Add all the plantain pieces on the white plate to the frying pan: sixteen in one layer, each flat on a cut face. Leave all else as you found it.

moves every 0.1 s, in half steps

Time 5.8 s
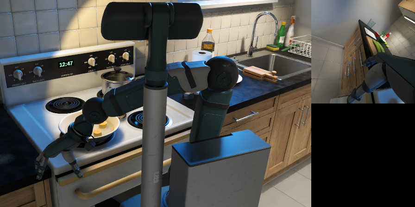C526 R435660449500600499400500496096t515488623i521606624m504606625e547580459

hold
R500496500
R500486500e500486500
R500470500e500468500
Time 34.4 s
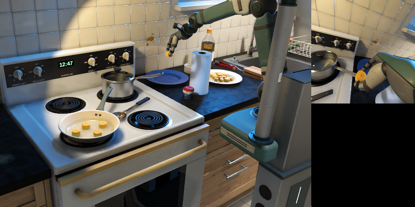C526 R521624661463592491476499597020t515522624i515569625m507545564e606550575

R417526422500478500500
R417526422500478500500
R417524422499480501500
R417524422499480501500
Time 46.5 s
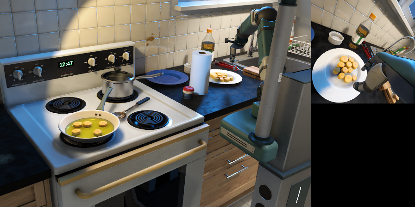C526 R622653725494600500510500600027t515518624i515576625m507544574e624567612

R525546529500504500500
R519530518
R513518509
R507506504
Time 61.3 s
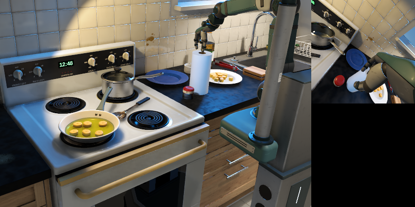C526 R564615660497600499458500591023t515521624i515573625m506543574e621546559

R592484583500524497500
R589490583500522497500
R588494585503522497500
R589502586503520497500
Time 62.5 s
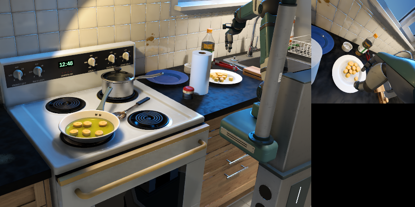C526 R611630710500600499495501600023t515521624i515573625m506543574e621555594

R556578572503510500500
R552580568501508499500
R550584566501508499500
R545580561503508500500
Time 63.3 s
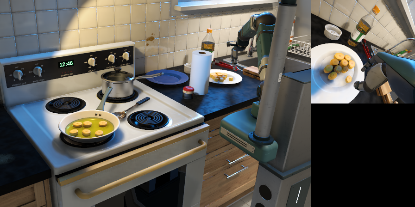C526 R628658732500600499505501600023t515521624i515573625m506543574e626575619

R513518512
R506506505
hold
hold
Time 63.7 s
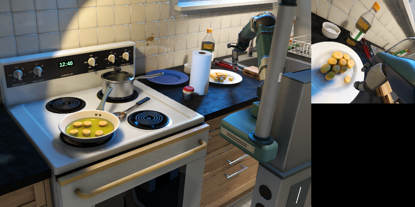C526 R629659733500600500505500600023t515521624i515573625m506543574e627577621

hold
R500500500
hold
hold
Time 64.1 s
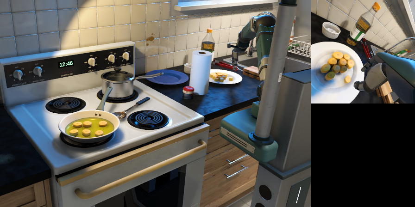C526 R629659733500600500505500600023t515521624i515573625m506543574e627577621

R497510503
R493524504
R490544507500498500500
R492558509
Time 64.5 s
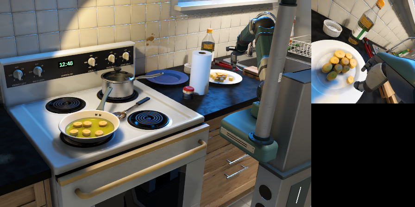C526 R627666734500600500504500600023t515521624i515573625m506543574e626579623

R495562506
R497560503
R499550501
R500540500
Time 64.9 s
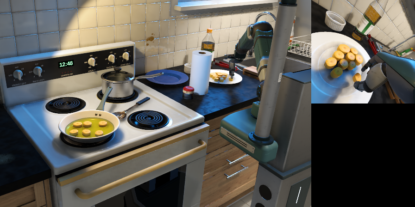C526 R627678735500600500504500600023t515521624i515573625m506543574e626585627

R500528500
R501518499
hold
R500502500
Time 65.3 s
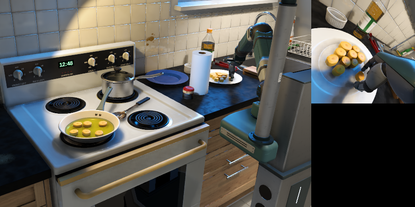C526 R627681735500600500504500600023t515521624i515573625m506543574e626587628

Rt500505500i500496500
hold
Ri500496500
Rt500504500i500496500
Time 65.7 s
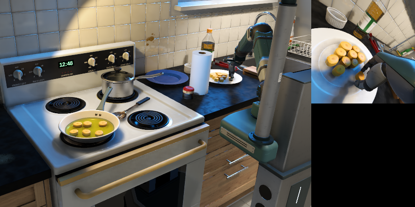C526 R627681735500600500504500600016t515525624i515570625m506543574e626587628

Rt500504500i500496500
Ri500496500
Rt500504500i500495500
Rt500501500i500499500
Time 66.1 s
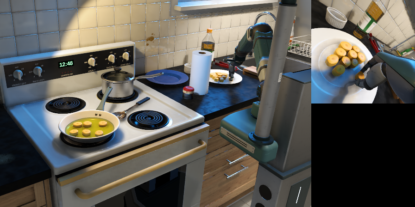C526 R627681735500600500504500600011t515528625i515566626m506543574e626587628

Rt500504499i500496499m500500499
Rt501506498i501494498m500500497
Rt501507498i501493498
Rm500500497
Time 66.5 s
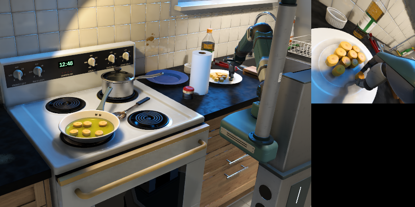C526 R627681735500600500504500600010t516529624i516565625m506543571e626587628

Rt500507499m500500497
Rm500500497
Rm500500497
R500498500
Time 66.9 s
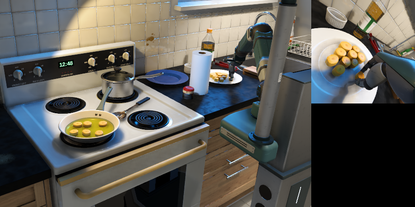C526 R627681735500600500504500600010t515529624i516565625m506544568e626587628

R500486500m500500497
R499472499501498499500
R494452489
R491438475
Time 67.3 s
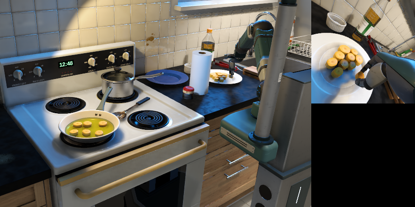C526 R626674734501600501503499600010t515529624i516565625m506544565e626584626

R487428452500498500500
R482426431
R479430414499496501500
R475438406497496500500
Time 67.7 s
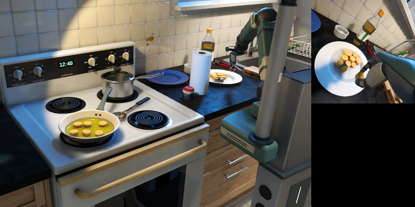C526 R622659719501600501501499600010t515529624i516565625m506544565e625568613

R472448400497496500500
R470454398497494500500
R468460396499494499500
R464464395500492500500
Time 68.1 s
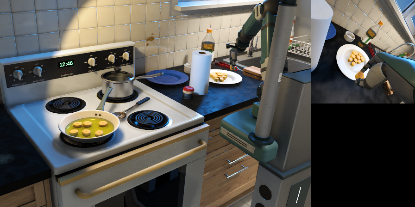C526 R616650697501600501497499600010t515529624i516565625m506544565e623555594

R457472397497490500500
R451476397497488500500
R443482400497486500500
R437488400497484500500
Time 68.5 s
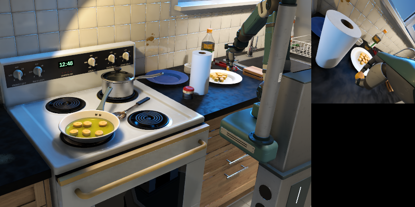C526 R606645676501600501488499599010t515529624i516565625m506544565e622548574

R434492403497482500500
R429496406499478501500
R423498409500476500500
R419502411499474501500
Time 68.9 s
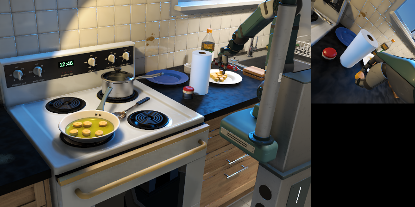C526 R592644656501600502472499596010t515529624i516565625m506544565e623546558

R413504414497472500500
R411504417497470500500
R407502418499468501500
R404502421499466501500
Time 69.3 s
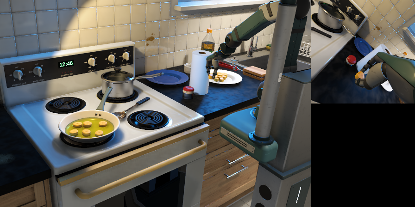C526 R575645640501600501452499588010t515529624i516565625m506544565e626546550

R401502424499466501500
R400504426499466501500
R398502427499466501500
R397500429499466501500
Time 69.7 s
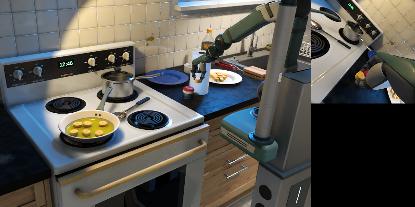C526 R556645626501600501432500573010t515529624i516565625m506544565e628546550

R394500429499466501500
R394502429499466501500
R394502429499468501500
R396500427499470501500
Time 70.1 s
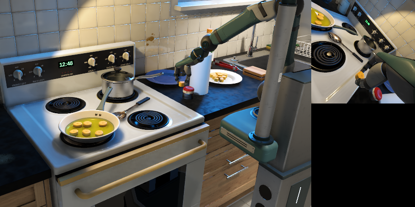C526 R535645612501600501417500556010t515529624i516565625m506544565e623546556

R397500429499470501500
R398502427499472501500
R397502426499474501500
R398502427499476501500
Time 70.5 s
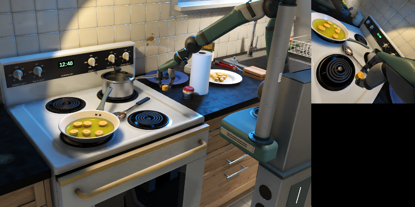C526 R515645598501600501408500539010t515529624i516565625m506544565e613546560

R400502426499476501500
R401504424499478501500
R401504424499478501500
R403506426500480500500
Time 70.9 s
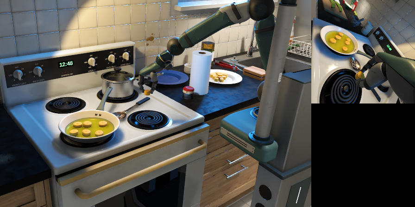C526 R495646584501600501403501524010t515529624i516565625m506544565e600549562

R404508424499480501500
R404510424499482501500
R404512424499484501500
R405516425499484501500
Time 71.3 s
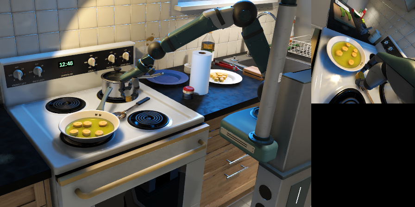C526 R475648569501600500401501511010t515529624i516565625m506544565e584555561

R407518427500484503500
R407522427500486503500
R407526427499488501500
R410528430499488501500
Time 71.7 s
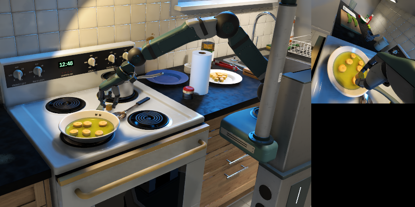C526 R456653555501600501400501502010t515529624i516565625m506544565e568566557

R416528435500488503500
R424530440500490503500
R439528451499494501500
R452524461499494501500
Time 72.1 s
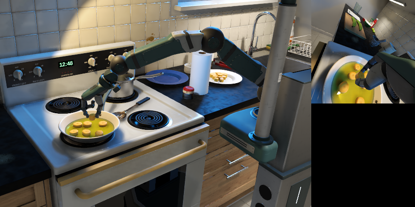C526 R441658544501600501400501495010t515529624i516565625m506544565e556579553

R469516474
R482512484
hold
R498502496
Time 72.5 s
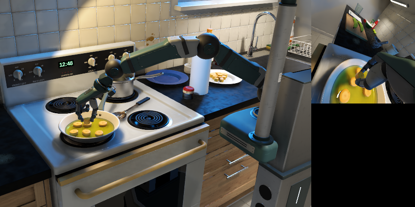C526 R438660541500600500400500494010t515529624i516565625m506544565e552585551

hold
hold
hold
R493504496500498500500
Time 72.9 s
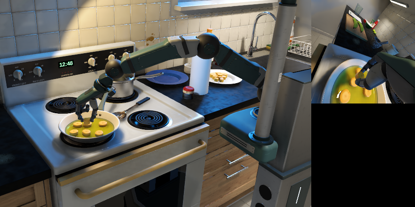C526 R438660541500600500400500494010t515529624i516565625m506544565e552585551

R484510491t501507498i500494499m500501499
R475526482500498500500
R470538480500496500500
R478548485
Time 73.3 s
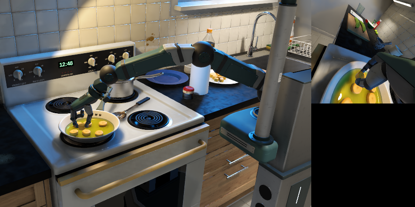C526 R432667537500600501400500492010t515530624i515566626m507545564e548592550

R490552493
R497546497
R499538499
R492526503
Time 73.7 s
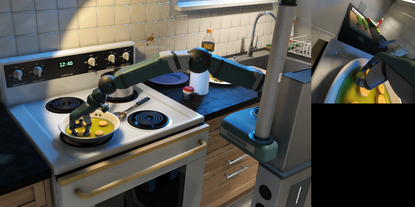C526 R431676537500600501400500491010t515530624i515566626m507545564e545598549

R485514508500502500500
R483506509
R486500506t500506499i501492498
Rt500503499i501495499m500500502
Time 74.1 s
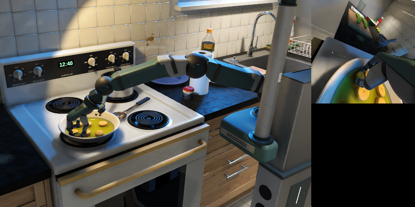C526 R428677538500600501400500492011t515530624i515566625m507545564e543604550

R499500501t500499500i501499500
Rt500496500i500502500m500499505
Ri500502500
Rt500497500i500502500
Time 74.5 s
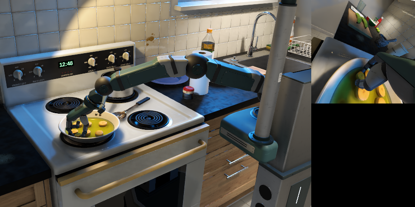C526 R428677538500600501400500492015t515526624i515568626m507543569e543604550

Rt500499500m500500502
Rm500500502
Rm500500502
Ri500499500m500500502
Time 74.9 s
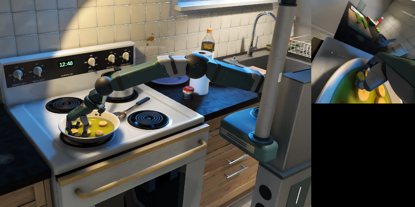C526 R428677538500600501400500492016t515525624i515569626m507543571e543604550

Rm500500502
R500498500m500500502
R500488500m500500502
R501474501
